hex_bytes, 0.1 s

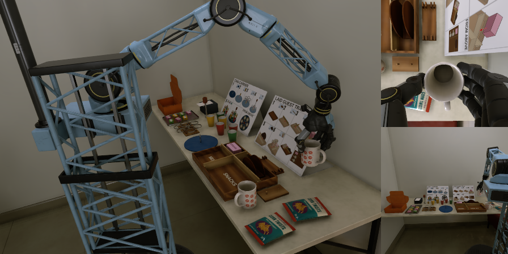R 437 622 1073, -7 97 25, 96 0 30, 68, tips 0 -47 175, 30 33 177, 0 44 179, -30 32 178. Base. Camera 822, -5 40 91, 99 12 0

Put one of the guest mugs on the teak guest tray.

8786F382A87180367EA6C800800800800800800800800800800800800800800800
